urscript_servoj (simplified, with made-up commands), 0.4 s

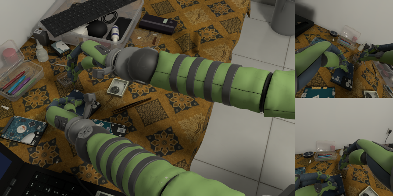R joints -49 94 -82 57 35 16 66, 933 15 812, 57 16 -81, 70 -60 38, 0, tips 15 36 146, 23 46 143, 6 51 144. L joints 10 67 21 62 52 5 -32, 914 59 759, 23 -79 -57, -95 -30 4, 0, tips 15 -32 146, 21 -51 144, -1 -34 81. Torso joints 313. Camera 531 489 1453, 24 -58 -78, -92 -38 0
right: servoj([-0.8471, 1.6353, -1.4273, 1.0028, 0.6134, 0.2773, 1.1598])
right: rq_move(255)
right: set_thumb([0.015, 0.036, 0.146])
right: set_index([0.023, 0.046, 0.143])
right: set_middle([0.006, 0.051, 0.144])
left: servoj([0.1774, 1.1734, 0.3609, 1.0896, 0.9140, 0.0909, -0.5667])
left: rq_move(255)
left: set_thumb([0.015, -0.032, 0.146])
left: set_index([0.021, -0.051, 0.144])
left: set_middle([-0.001, -0.034, 0.081])
set_torso([0.313])

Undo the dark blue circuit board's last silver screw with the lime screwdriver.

right: servoj([-0.8437, 1.6447, -1.4283, 1.0008, 0.6151, 0.2726, 1.1663])
right: set_thumb([0.015, 0.054, 0.144])
right: set_index([0.022, 0.041, 0.141])
right: set_middle([0.005, 0.037, 0.136])
left: servoj([0.1811, 1.1756, 0.3643, 1.0905, 0.9111, 0.0874, -0.5718])
left: set_thumb([0.011, -0.032, 0.145])
left: set_index([0.022, -0.051, 0.145])
left: set_middle([0.000, -0.034, 0.081])
